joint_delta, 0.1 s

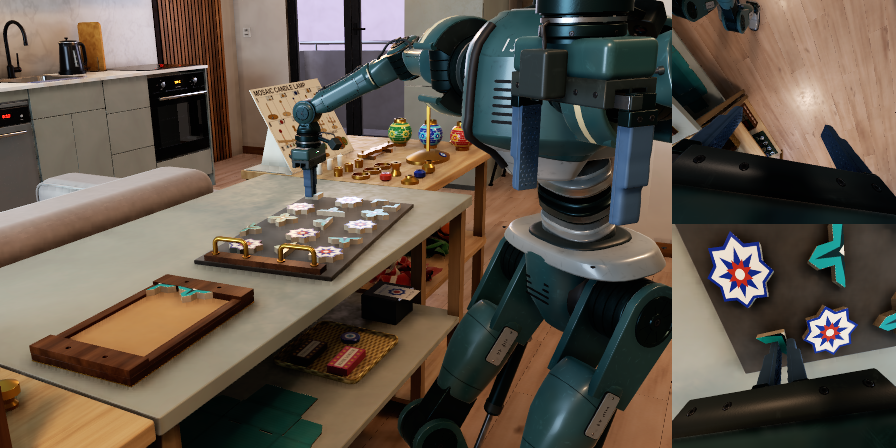R joints 83 104 -114 66 105 -63 1, 175 -731 45, 0 0 -100, 69 72 0, 9. L joints 2 109 12 100 111 -99 13, 358 472 339, 0 0 -100, 0 100 0, 110. Torso joints 390. Base. Camera 727 906 479, -34 -89 -29, -93 36 -3

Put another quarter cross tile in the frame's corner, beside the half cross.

R496520543580448479531497 L501499499500499500500500 B500500500
